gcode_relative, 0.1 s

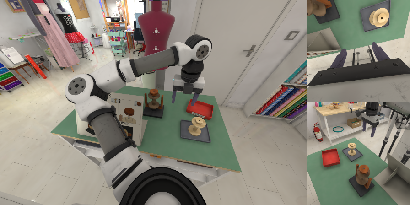R 613 -51 289, -1 -1 -100, -2 -100 1, 76. Camera 250 16 611, 71 14 -69, 19 -98 0

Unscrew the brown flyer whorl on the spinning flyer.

G91 G1 X16.1 Y17.1 Z-1.6
